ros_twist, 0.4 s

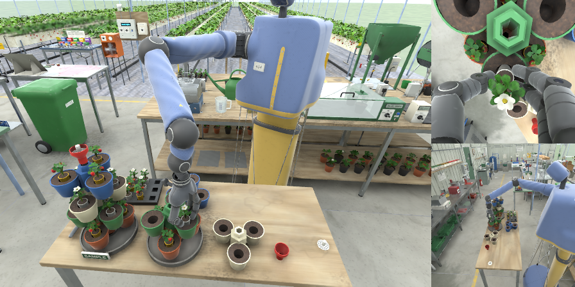R 878 28 207, 0 0 -100, -100 0 0, 27, tips 0 -25 177, 15 24 179, -15 24 178. Base. Camera 1279 432 895, -70 -47 -54, -56 83 1

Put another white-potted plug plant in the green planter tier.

twist: {linear: {x: 0.000, y: 0.002, z: 0.023}, angular: {x: 0.00, y: 0.00, z: 0.00}}
gripper: {position: 0.051}
thumb: {thumb_x: 0.000, thumb_y: -0.030, thumb_z: 0.001}
index: {index_x: 0.000, index_y: 0.030, index_z: 0.000}
middle: {middle_x: 0.000, middle_y: 0.030, middle_z: 0.000}
cmd_vel: {linear: {x: 0.000, y: 0.000}, angular: {z: 0.000}}
